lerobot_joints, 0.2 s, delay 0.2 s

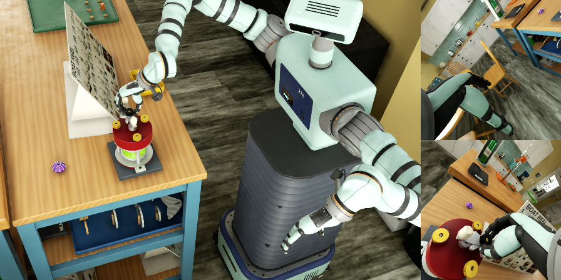R joints 122 54 -106 98 104 -88 126, 586 -159 189, 0 1 -100, 87 -49 -1, 24, tips 14 23 104, 20 59 105, 5 59 105. L joints -27 84 66 123 121 -99 53, 356 448 249, 0 0 -100, -100 0 0, 81, tips 13 10 103, 18 -89 104, 3 -90 105. Torso joints 213. Base. Camera 854 865 1188, -33 -60 -73, -91 40 8
{"right_j1.pos": 121.8, "right_j2.pos": 54.5, "right_j3.pos": -105.6, "right_j4.pos": 97.7, "right_j5.pos": 103.8, "right_j6.pos": -87.8, "right_j7.pos": 125.5, "right_grip.pos": 29, "right_thumb_x.pos": 13.8, "right_thumb_y.pos": 22.6, "right_thumb_z.pos": 103.7, "right_index_x.pos": 20.2, "right_index_y.pos": 58.6, "right_index_z.pos": 105.1, "right_middle_x.pos": 5.4, "right_middle_y.pos": 59.0, "right_middle_z.pos": 104.9, "left_j1.pos": -27.4, "left_j2.pos": 83.6, "left_j3.pos": 65.7, "left_j4.pos": 122.8, "left_j5.pos": 121.2, "left_j6.pos": -99.0, "left_j7.pos": 52.7, "left_grip.pos": 100, "left_thumb_x.pos": 12.7, "left_thumb_y.pos": 10.3, "left_thumb_z.pos": 103.3, "left_index_x.pos": 17.8, "left_index_y.pos": -89.0, "left_index_z.pos": 104.3, "left_middle_x.pos": 3.4, "left_middle_y.pos": -89.5, "left_middle_z.pos": 105.3, "t1.pos": 213.3, "forward.pos": 0.0, "left.pos": 0.0, "turn_left.pos": 0.0}

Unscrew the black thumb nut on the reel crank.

{"right_j1.pos": 124.8, "right_j2.pos": 48.7, "right_j3.pos": -109.7, "right_j4.pos": 92.3, "right_j5.pos": 113.2, "right_j6.pos": -96.0, "right_j7.pos": 140.0, "right_grip.pos": 10, "right_thumb_x.pos": 14.3, "right_thumb_y.pos": 37.3, "right_thumb_z.pos": 99.5, "right_index_x.pos": 18.7, "right_index_y.pos": 50.4, "right_index_z.pos": 103.1, "right_middle_x.pos": 4.9, "right_middle_y.pos": 50.7, "right_middle_z.pos": 102.4, "left_j1.pos": -27.5, "left_j2.pos": 83.7, "left_j3.pos": 65.9, "left_j4.pos": 123.1, "left_j5.pos": 121.3, "left_j6.pos": -99.1, "left_j7.pos": 53.1, "left_grip.pos": 100, "left_thumb_x.pos": 12.7, "left_thumb_y.pos": 10.3, "left_thumb_z.pos": 103.3, "left_index_x.pos": 17.8, "left_index_y.pos": -89.0, "left_index_z.pos": 104.3, "left_middle_x.pos": 3.4, "left_middle_y.pos": -89.5, "left_middle_z.pos": 105.3, "t1.pos": 213.3, "forward.pos": -0.1, "left.pos": 0.2, "turn_left.pos": 0.0}
